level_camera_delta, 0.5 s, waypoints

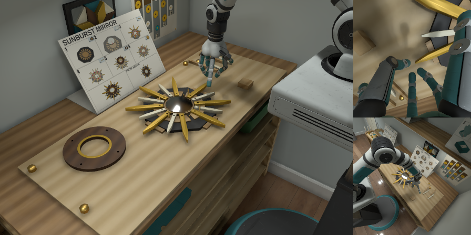R 153 659 1134, 0 100 -2, -87 0 50, 23, tips 0 -20 147, 113 -37 129, 12 16 147, -11 16 147, -113 -37 129. Base. Camera 743, 0 62 78, 100 -1 0

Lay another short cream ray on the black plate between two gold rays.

R512501608501419500500t500499500i500500500m500500500r500500500l500500500 B500500500
